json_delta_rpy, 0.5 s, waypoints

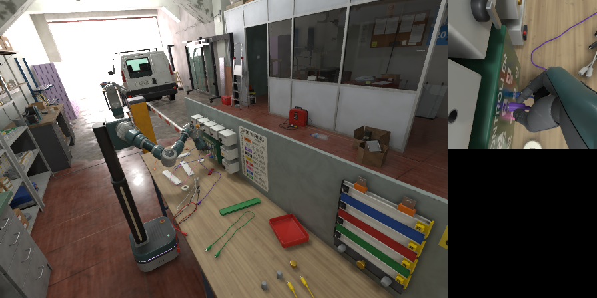R 590 -238 1031, 61 30 -74, -16 -86 -48, 1, tips 14 37 124, 18 60 126, 7 45 63, -10 43 56, -22 42 51. Base. Camera 2 -1700 1763, 40 81 -44, 86 -49 -11

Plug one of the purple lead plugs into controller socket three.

{"arm": {"position": {"x": 5.4, "y": 2.1, "z": 1.7}, "rotation": {"roll": 0.0, "pitch": 0.8, "yaw": -2.2}, "grip": 0.00, "thumb": {"thumb_x": 8.9, "thumb_y": 19.8, "thumb_z": -8.0}, "index": {"index_x": 1.0, "index_y": -22.0, "index_z": -9.0}, "middle": {"middle_x": -0.1, "middle_y": 0.2, "middle_z": 0.6}, "ring": {"ring_x": -0.2, "ring_y": -0.2, "ring_z": -0.1}, "little": {"little_x": 0.4, "little_y": 0.0, "little_z": 0.0}}, "base": {"forward": 0.1, "left": 0.0, "turn_left": 0.0}}
